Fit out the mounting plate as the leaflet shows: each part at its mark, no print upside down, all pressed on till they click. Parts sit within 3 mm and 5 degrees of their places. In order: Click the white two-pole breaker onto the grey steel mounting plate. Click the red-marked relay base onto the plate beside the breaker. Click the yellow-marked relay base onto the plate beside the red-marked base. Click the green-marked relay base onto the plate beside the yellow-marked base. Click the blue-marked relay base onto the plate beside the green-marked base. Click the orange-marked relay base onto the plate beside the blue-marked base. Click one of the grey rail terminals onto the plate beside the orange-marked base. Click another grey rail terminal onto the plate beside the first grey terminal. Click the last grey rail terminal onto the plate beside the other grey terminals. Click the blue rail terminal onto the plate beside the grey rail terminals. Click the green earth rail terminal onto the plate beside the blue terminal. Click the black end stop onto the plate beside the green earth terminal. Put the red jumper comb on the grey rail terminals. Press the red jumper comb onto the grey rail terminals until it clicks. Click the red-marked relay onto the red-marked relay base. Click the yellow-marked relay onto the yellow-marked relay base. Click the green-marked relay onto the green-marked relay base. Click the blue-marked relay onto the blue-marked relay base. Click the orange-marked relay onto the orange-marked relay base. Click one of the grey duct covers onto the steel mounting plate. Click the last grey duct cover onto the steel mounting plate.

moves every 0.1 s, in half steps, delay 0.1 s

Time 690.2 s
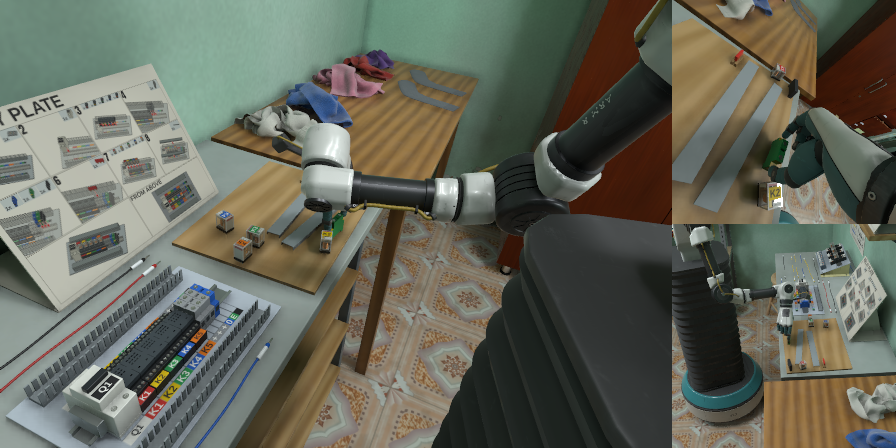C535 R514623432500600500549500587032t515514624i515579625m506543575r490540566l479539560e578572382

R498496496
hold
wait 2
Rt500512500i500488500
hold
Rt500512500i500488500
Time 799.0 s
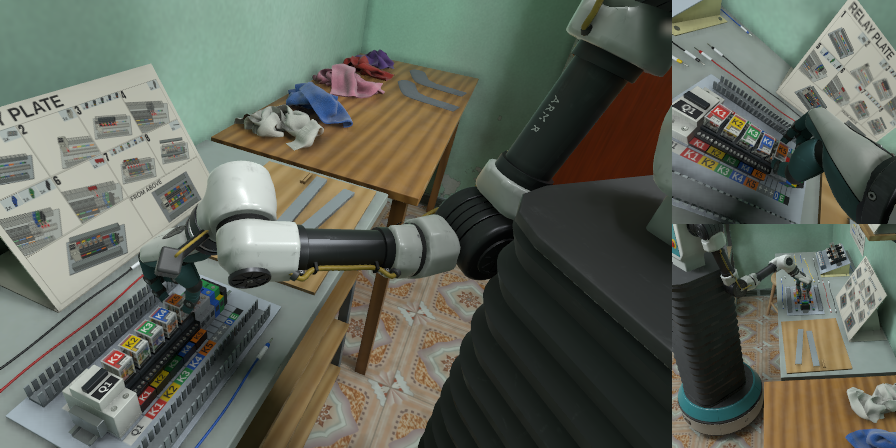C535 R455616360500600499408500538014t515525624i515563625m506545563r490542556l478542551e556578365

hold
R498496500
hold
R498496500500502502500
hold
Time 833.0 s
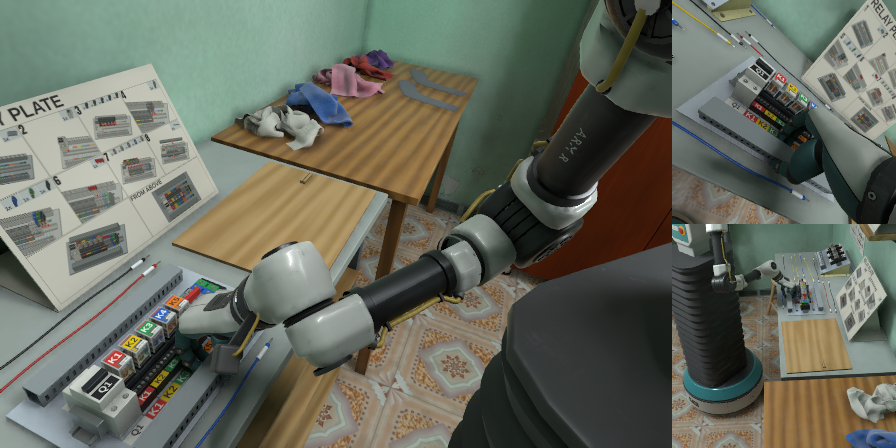C535 R472628343499600501407499537024t513525624i523564625m506564623r490542556l478542551e569570363

R504486498t501490500i500511500m500511501r500499502l500499501
R502470498t502477499i500523500m500524501r500497503l500499504
R500450498t502476500i500524501m500525502r500499506l500499503
R500434496t501485500r500499504l501499505
R501420492i500507500
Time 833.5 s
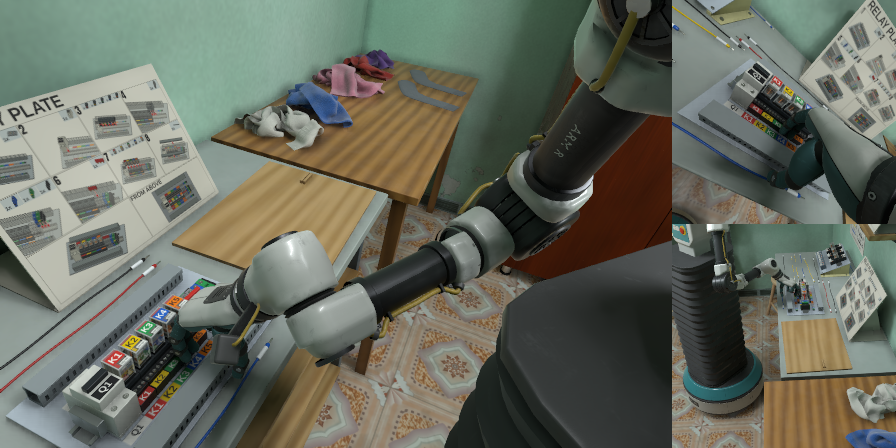C535 R472623343500600501407500537069t514504624i523588625m506588625r490540560l478540554e569569366

R502416484m501502500r500500502l501499504
R505418472r500500502l500500502
R507428459r500500502
R510446451r500500502l500500501
R510460447r500500502
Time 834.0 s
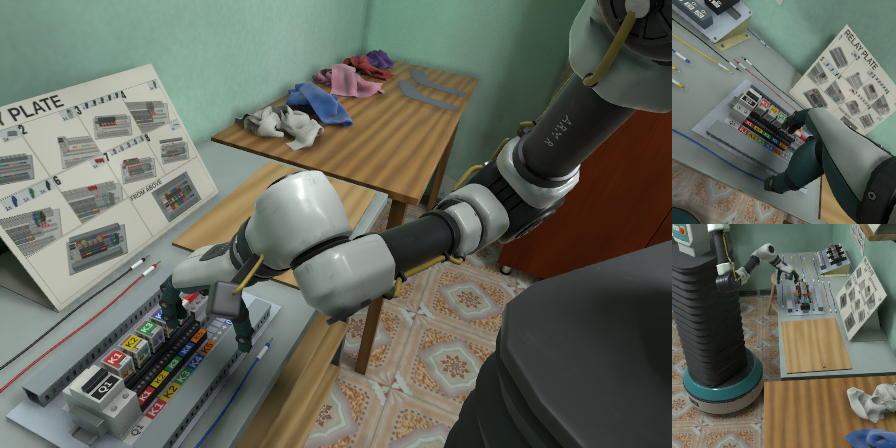C535 R473604338500600501407500537082t514498624i524595625m507595626r490540564l478539559e565568368

R507478455
R504488464
R503496478
R502498486
hold
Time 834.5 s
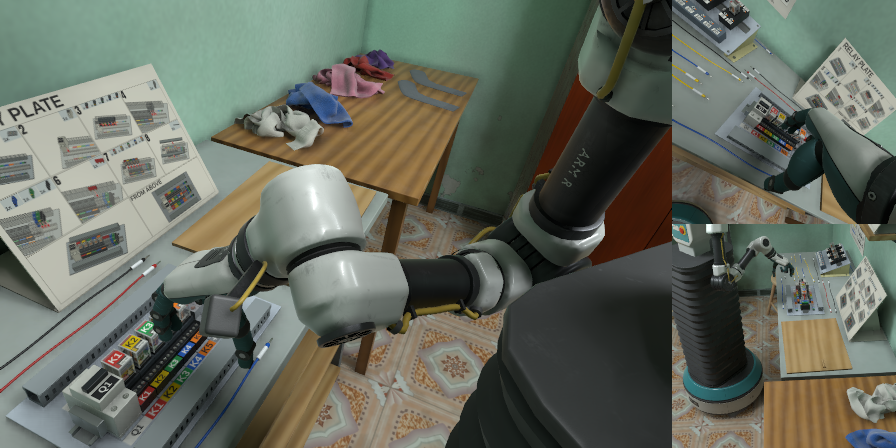C535 R475598329500600501407500537082t514498624i524595625m507595626r490540566l478539560e568576349

R500498496
hold
hold
hold
hold
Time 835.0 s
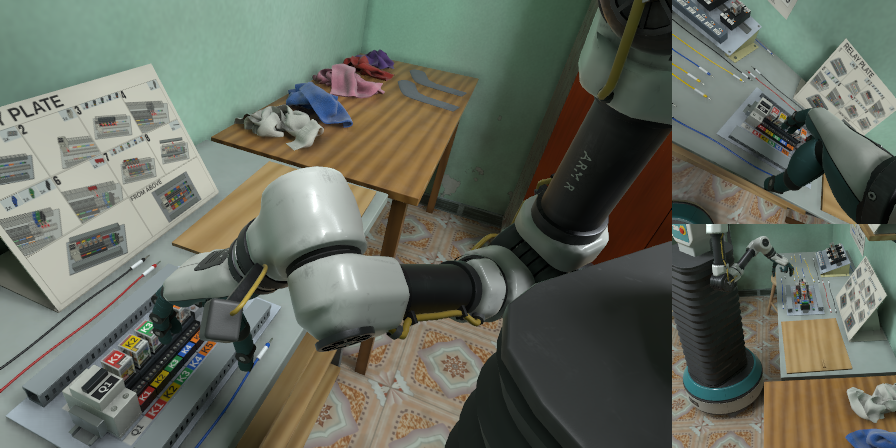C535 R475598328500600501407500537082t514498624i524595625m507595626r490540566l478539560e568577347

hold
hold
hold
hold
hold
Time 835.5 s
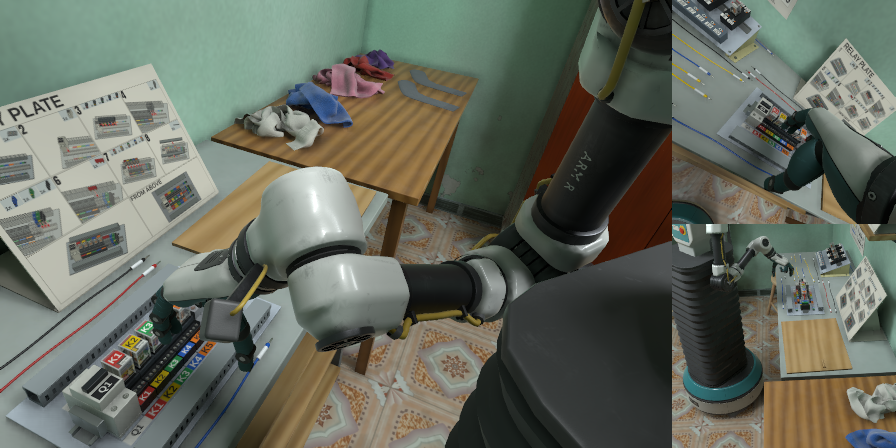C535 R475598328500600501407500537082t514498624i524595625m507595626r490540566l478539560e568577347

done
